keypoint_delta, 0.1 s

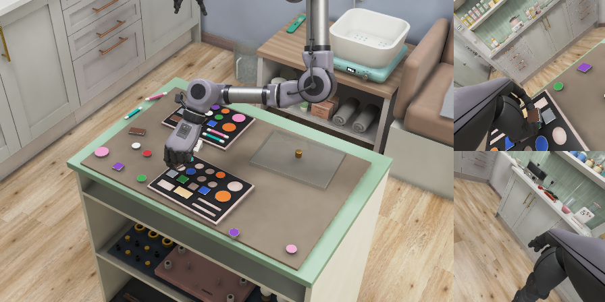R -140 1118 2164, 0 100 0, -97 0 23, 96, tips 15 -12 123, 26 105 124, 5 106 125, -16 106 122, -40 102 103. L -136 1142 1278, 0 100 0, 58 0 82, 12, tips 14 -29 124, 22 -67 126, 5 -44 65, -12 -42 57, -28 -39 52. Base. Camera 1222, 0 65 76, 100 0 0

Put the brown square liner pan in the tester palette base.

R500500500500500499500500499 L531509473490500491509500507t501493498i499508498m500500500r500500500l500500500 B500500500
